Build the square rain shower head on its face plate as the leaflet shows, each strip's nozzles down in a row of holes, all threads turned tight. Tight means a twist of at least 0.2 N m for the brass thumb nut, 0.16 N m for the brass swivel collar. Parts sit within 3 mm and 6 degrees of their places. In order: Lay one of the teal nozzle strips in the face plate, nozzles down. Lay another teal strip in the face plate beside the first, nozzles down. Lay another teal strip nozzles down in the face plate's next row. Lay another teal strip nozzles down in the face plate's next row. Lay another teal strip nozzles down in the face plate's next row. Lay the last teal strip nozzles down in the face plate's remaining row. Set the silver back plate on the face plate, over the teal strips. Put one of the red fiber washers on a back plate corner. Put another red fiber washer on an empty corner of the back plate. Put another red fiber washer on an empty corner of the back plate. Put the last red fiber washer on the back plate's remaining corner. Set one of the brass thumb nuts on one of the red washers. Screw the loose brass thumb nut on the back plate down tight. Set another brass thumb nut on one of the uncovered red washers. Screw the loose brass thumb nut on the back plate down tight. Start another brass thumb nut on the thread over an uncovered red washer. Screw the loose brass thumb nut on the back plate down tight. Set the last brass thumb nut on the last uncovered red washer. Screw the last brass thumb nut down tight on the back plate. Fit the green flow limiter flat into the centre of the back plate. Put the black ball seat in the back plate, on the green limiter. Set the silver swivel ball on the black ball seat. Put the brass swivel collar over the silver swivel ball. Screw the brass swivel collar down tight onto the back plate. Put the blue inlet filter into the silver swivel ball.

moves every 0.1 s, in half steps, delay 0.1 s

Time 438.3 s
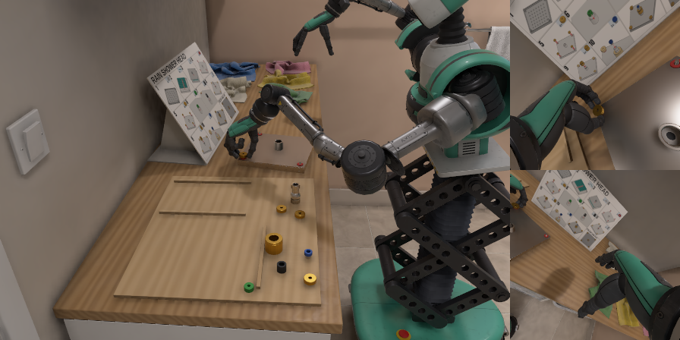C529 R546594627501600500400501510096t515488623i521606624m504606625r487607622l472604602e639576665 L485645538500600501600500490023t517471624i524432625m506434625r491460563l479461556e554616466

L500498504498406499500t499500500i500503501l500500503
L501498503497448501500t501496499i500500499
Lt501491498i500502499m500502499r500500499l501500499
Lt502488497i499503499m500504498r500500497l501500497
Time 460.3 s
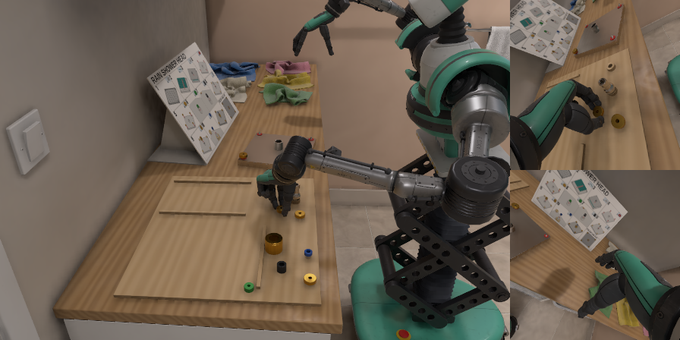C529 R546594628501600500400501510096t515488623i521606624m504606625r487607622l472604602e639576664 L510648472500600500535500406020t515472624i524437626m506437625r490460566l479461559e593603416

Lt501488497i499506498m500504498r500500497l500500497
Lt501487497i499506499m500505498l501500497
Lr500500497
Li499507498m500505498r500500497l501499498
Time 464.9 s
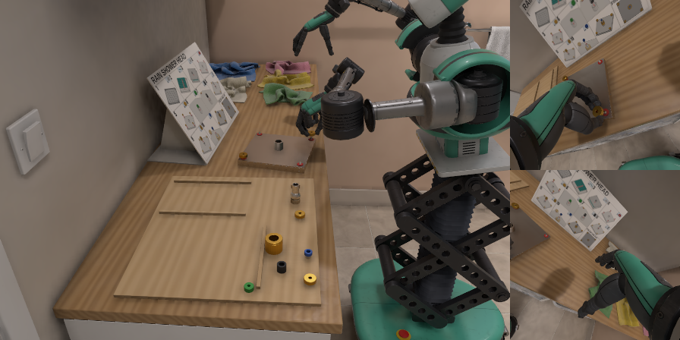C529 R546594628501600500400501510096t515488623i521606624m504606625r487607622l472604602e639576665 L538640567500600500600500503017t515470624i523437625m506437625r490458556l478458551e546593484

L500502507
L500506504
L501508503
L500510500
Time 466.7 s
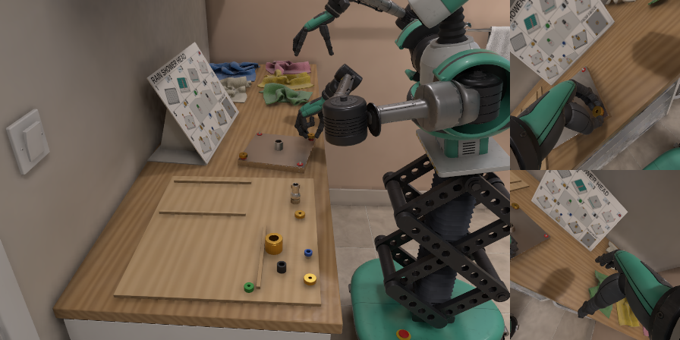C529 R546594627501600500400501510096t515488623i521606624m504606625r487607622l472604602e639576664 L538643568500600499587499451017t515470624i524437625m506437625r490457556l478458551e546592471

L502500497503604499500t500492498m500503499
L502502497501598498500t500493498e509480450
L502500497501594498500t500494499
L499500497503588499500t500495499
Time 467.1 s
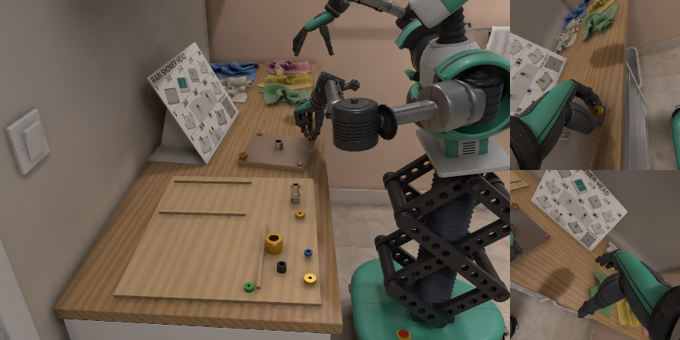C529 R546594628501600500400501510096t515488623i521606624m504606625r487607622l472604602e639576665 L538643568500600499530499405017t515469624i525437626m506436625r490457556l478458551e548588460

L499500497503586499500t500496499i499504499m500503499
L499500497501588498500t500499500i500501500m500501500
L499500497501588498500t500500499i500499500m500499500
L499500497501538498500t500501500i500499500m500499500e498508520
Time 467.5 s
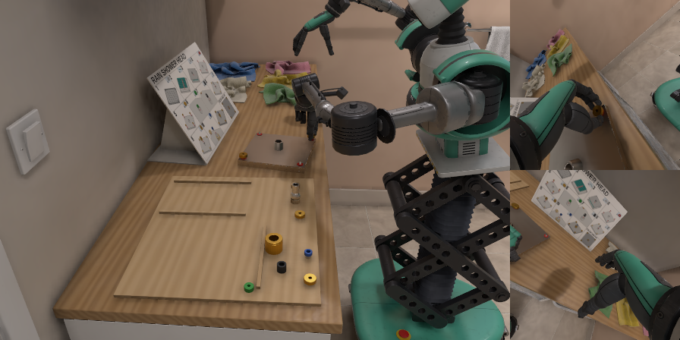C529 R546594628500600500400500510096t515488623i521606624m504606625r487607622l472604602e639576665 L538643567499600500474500403019t515470624i525436626m506436625r490457556l478458551e548592463

L501502498500464500500t500502500i500499500m500498500
L501502498500420500500t500503500i500498500m500498500
L503502499500412500500t500502500e505480473
L502500501500416500500m500499499e504518489
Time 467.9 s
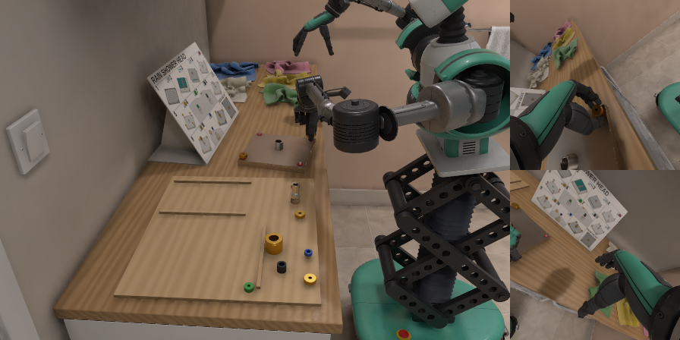C529 R546594627501600500400501510096t515488623i521606624m504606625r487607622l472604602e639576664 L538644567500600499509499400025t515472624i525433626m506433625r490457556l478458551e549589460

L501500503500408500500e504556505
L498500503500396500500
L501498503500390500500i500499499m500501500r500501501l500500501
L501498503499390502500i499504499m501499501r500502507l501502508
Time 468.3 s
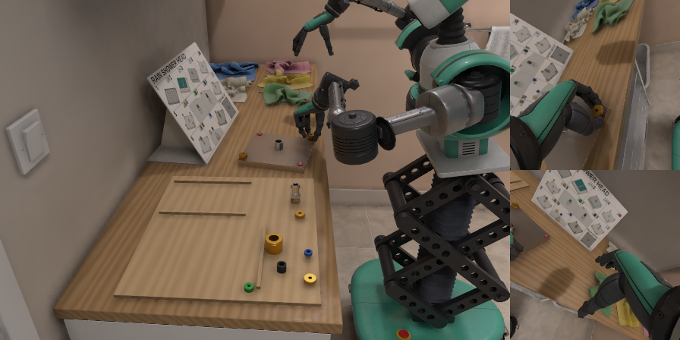C529 R546594627501600500400501510096t515488623i521606624m504606625r487607622l472604602e639576665 L538644567501600500574499433025t515473624i525433626m506432625r490457556l478458551e548598465

L501500503499390502500t500497501m501503501r500503510
L501500503497392501500m501504501e495514602
L502498501497456501500t501499500i499500500m500501500
L502498501497544501500t502491497i499504499m500503498r500499500e498480464
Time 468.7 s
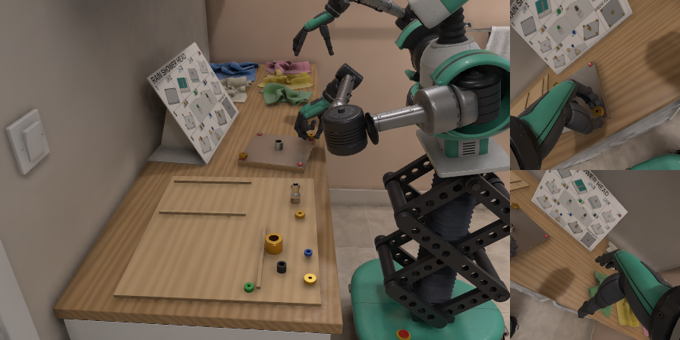C529 R546594628501600500400501510096t515488623i521606624m504606625r487607622l472604602e639576664 L538644568500600500599500490021t514472625i524436625m507435626r490460566l479461559e547601481

L500500496497594501500t503483494i499507497m499505496r500500497l500500497
L500500496500608500500t502482494i499508497m499506497e510480410
L499500497500608500500t500481493i499509497m499507497r500500497
L499498497502604501500t500478492i498513496m500508497r500500497l501499498
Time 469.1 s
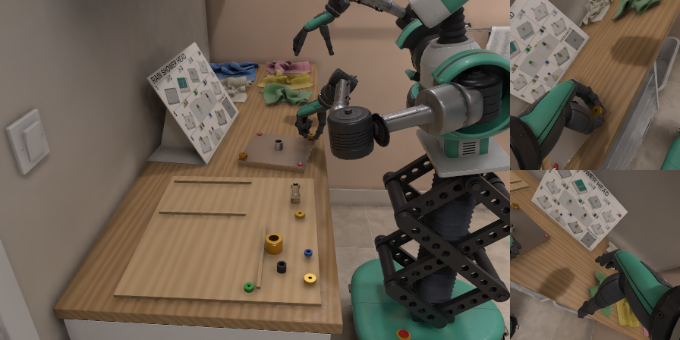C529 R546594627501600500400501510096t515488623i521606624m504606625r487607622l472604602e639576664 L538644568500600499566499425017t517468623i524437625m506437624r490460563l479460556e548596464

L497498498503600499500t500476490i498514495m500510496l501499498
L497498498501596498500t501475490i498516495m500511496r500500497l500499498
L497496498501594498500t500482494i498511497m500508497l500500499
L496498500503594499500t500495499i499503499m500502499r500500501l500500501
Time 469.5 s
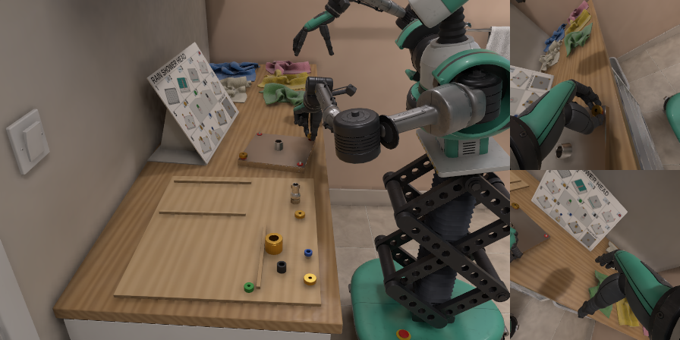C529 R546594628501600500400501510096t515488623i521606624m504606625r487607622l472604602e639576664 L538644567499600499508499400016t516468623i524437625m506437624r490460560l479459554e549595460

L497498501503590499500t500501500i499499500m500499500
L498498499501532498500t500501500i500499500
L500498500501458498500t499501500m500499500e503482476
L501498498500416500500
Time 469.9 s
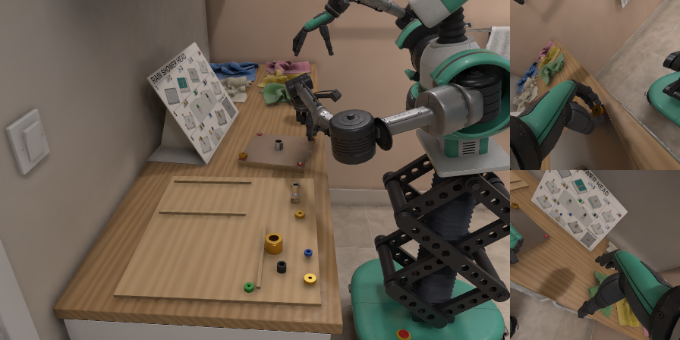C529 R545594628501600500400501510096t515488623i521606624m504606625r487607622l472604602e639576664 L538644567499600500479500402020t517470624i524434625m506435624r490460561l479459555e549597463

L503498499500408500500e507498474
L503498502501408498500i499501499e510546495
L501500503501400498500e507554516
L499500502500392500500i499501499
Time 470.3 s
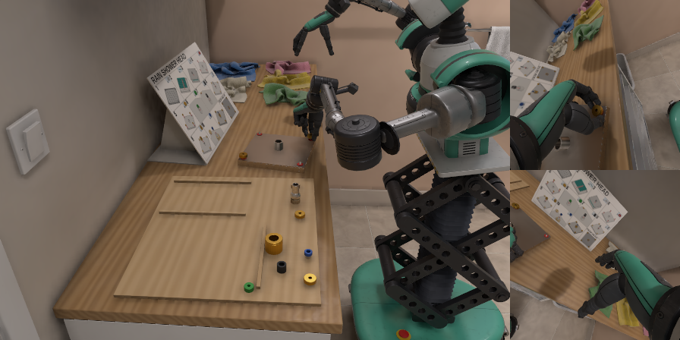C529 R546594627501600500400501510096t515488623i521606624m504606625r487607622l472604602e639576665 L538644567500600500548500412021t516470624i524434625m506434624r490460561l479459555e550602461

L499498502499390502500
L501500503497388501500t499502500i500498500m500501501r500500505l500501504
L501500503498388499500t500493499i500501500m500501500e493516601
L501500503497410501500t502477493i499509498m500509497r500499501l500501501e491490585
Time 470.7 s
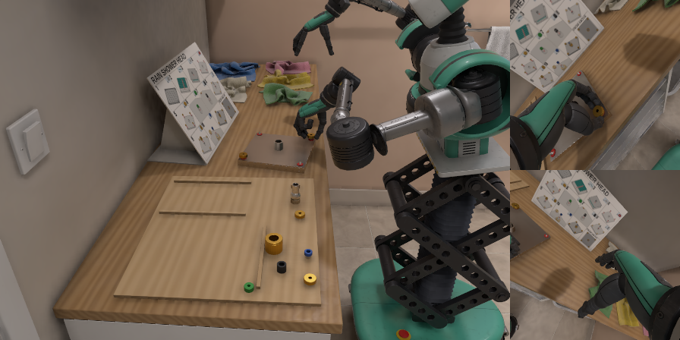C529 R546594627501600500400501510096t515488623i521606624m504606625r487607622l472604602e639576664 L538644568501600501597500477023t514472624i523434625m506435625r491460565l479460558e549606477

L502500501497490501500t505463484i498517495m500515493r500500497l500500497e490472513
L498500499497568501500t506462482i498516494m500514493l501500497
L498498496498604499500t506465484i498515495m499514494r500500497l501499498
L498498499500612500500t505469486i498513495m499512495r500500497l501499498
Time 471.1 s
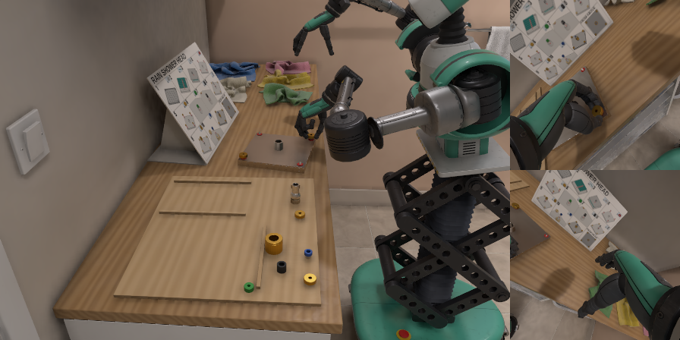C529 R546594627500600500400501510096t515488623i521606624m504606625r487607622l472604602e639576664 L538644568500600500591500459016t514468623i523437624m506438623r491460562l479461556e548602475

L498500499500610500500t504473489i498512496m499511496l500500498
L498500499500606500500t502479492i499509497m500507497r499500497l500500498
L497498501503602499500t501483494i499508498m501506498l500500498
L497498501503598499500t501487496i499506499m501504499r500500498
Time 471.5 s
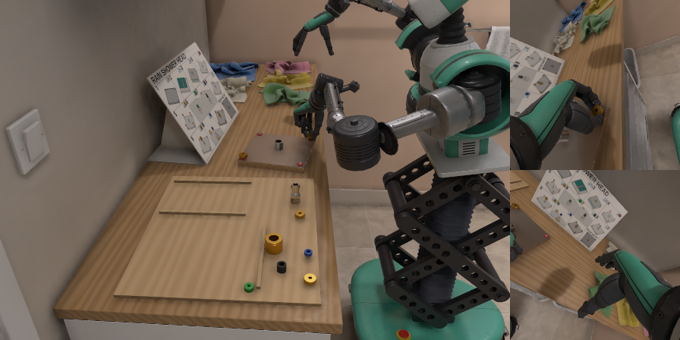C529 R546594628501600500400501510096t515488623i521606624m504606625r487607622l472604602e639576665 L538644567500600499525499403016t515468623i523436625m505437624r490460558l479460553e550599460

L497500501503598499500t500494498i500503499m500502499r501500500
L497500501501600498500t499500500i500501500m499501500r500500501l500500501
L500498500501556498500t500501500i500500499m499500500
L502500501501478498500t499502500i499499500m500499500r500500501
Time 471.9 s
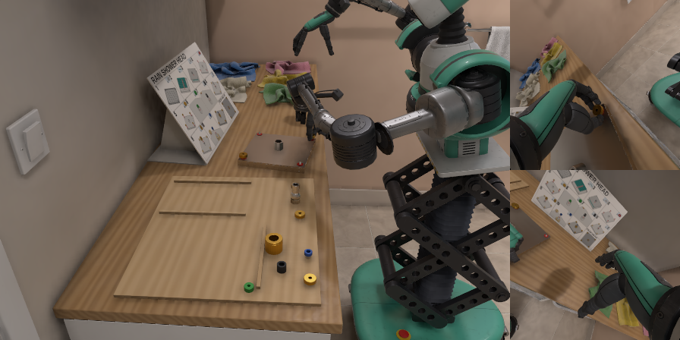C529 R546594628501600500400501510096t515488623i521606624m504606625r487607622l472604602e639576665 L538644568499600500465500406019t516470624i524434625m505436624r490460559l478460553e549601466

L503500499500422500500i499498500m500498500
L504498498500406500500e511510469
L503498499501404498500e511528490
L501500503501400498500
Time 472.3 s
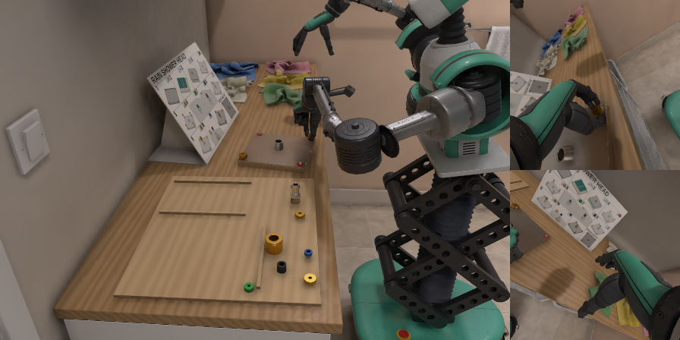C529 R546594627501600500400501510096t515488623i521606624m504606625r487607622l472604602e639576664 L538644567500600500528500404022t515470624i523432625m505434625r491460559l478460554e551603460

L501500503500396500500i500501500
L501500503499394502500m500501500
L501500503497390501500t501502501i501501501m501500501r499500507l500501506
L501500503498388499500i501504501m501502501e492516598
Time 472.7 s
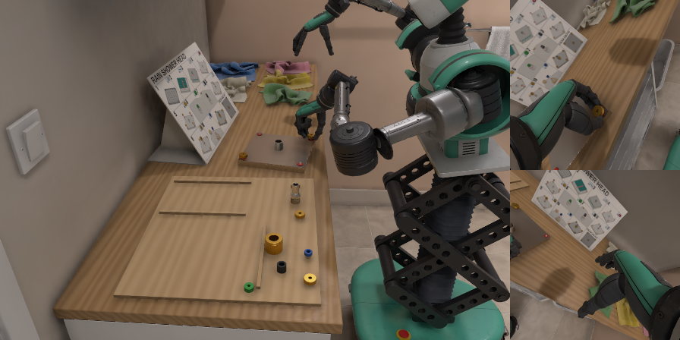C529 R546594627501600500400501510096t515488623i521606624m504606625r487607622l472604602e639576665 L538644567500600500588500453023t514472624i523433625m505435625r491460561l478460555e550607471

L501500503498400499500t501500500i501500500m501499500e492492595
L502500501497472501500t501490498i500504499m500504499r500499500l501500501e491474527
L501500498496558502500t502480495i499508497m500508497r500500497l501500497
L499500495497600501500t503473491i498512496m499512495r500500497
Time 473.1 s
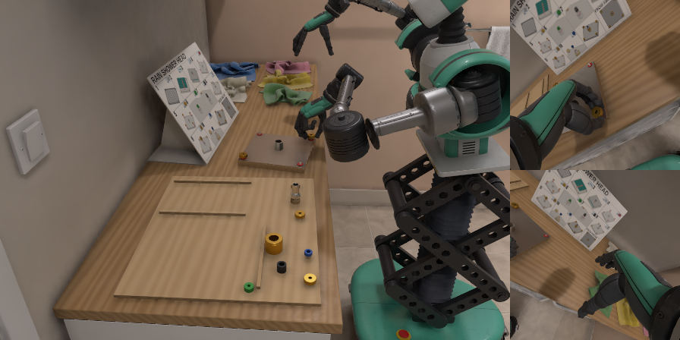C529 R546594628501600499400501510096t515488623i521606624m504606625r487607622l472604602e639576665 L538644568500600500596500472018t516470624i524438625m506437625r490460565l479461559e548604476

L499500495500610500500r500500497
L498500496500610500500t499478492m500510496r500500497l501500498
L497498498500606500500t497483494i499508497m500508497l501499498
L497498498501602498500t496485495i499508498r500500497l500499498
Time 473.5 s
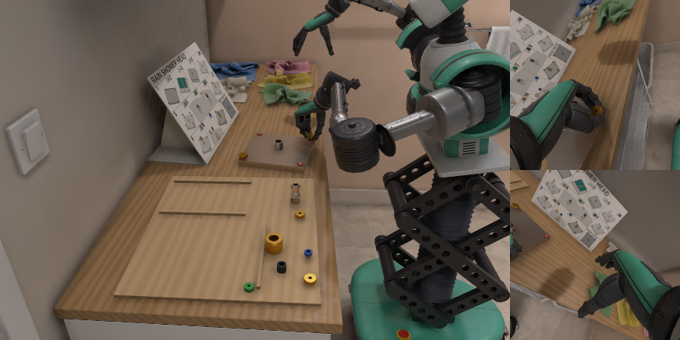C529 R546594628501600500400501510096t515488623i521606624m504606625r487607622l472604602e639576664 L538644568499600499546499411016t518468624i523437625m506437624r490460561l479460555e550601461

L497498498503600499500t496486496i499507498m500507498l500500498
L497498498503598499500t498493498i499503499m500504499r500500499l500500499
L496500500500598500500t501500500i500501500m500501500r500500501l500500501
L496498500501586498500t501501500i500499500m500500499
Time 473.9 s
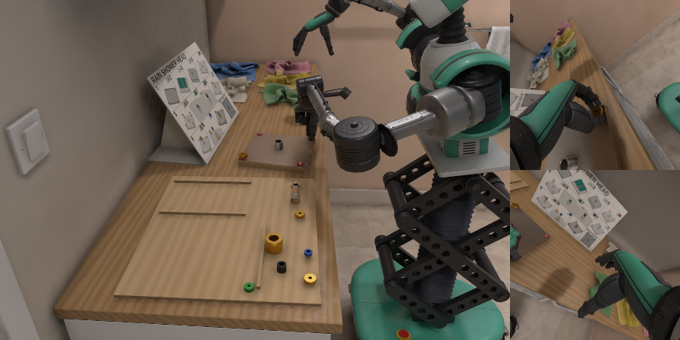C529 R546594628500600500400501510096t515488623i521606624m504606625r487607622l472604602e639576664 L538644567499600499474499403018t518469624i524436625m505436625r490460560l479460554e550602464

L497498501501548498500t500502500i500499500m500499499
L500500500501516498500t500502499i500499499m500498499
Lt500502500
hold
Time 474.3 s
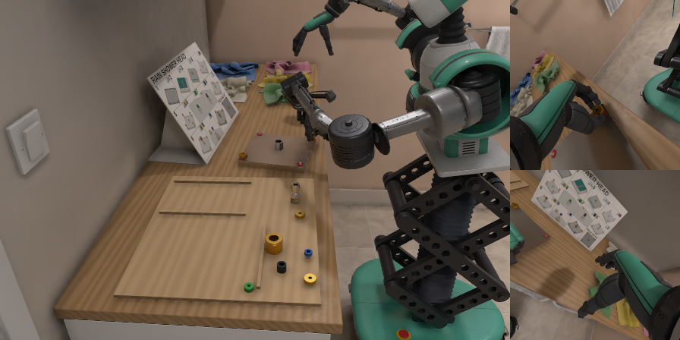C529 R546594628501600500400501510096t515488623i521606624m504606625r487607622l472604602e639576665 L538644567500600500454500411022t519471624i524433625m505435624r490460561l478460555e549603468

L502498501500484500500
L502500501500446500500i499501500
L503500499500414500500t499501500r500500501l501500501
L505498499500404500500t498501500i500500501m501499501r500500502l501501502e512506465
